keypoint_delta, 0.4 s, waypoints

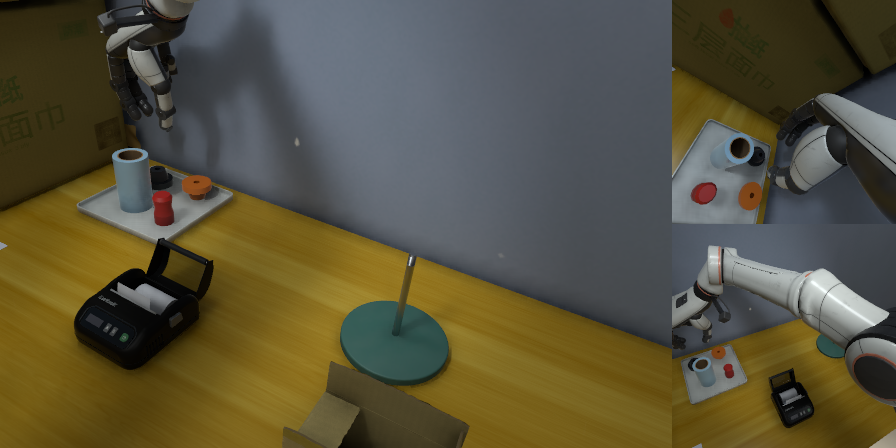R -290 351 855, 11 99 12, -77 1 64, 50, tips 21 31 177, 34 102 178, 9 102 178, -14 57 94, -30 55 85. Camera 1262, 5 54 84, 100 -10 0

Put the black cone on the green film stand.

R488578529503501513484499501t500499500i500500500m500500500r500500501l501500501
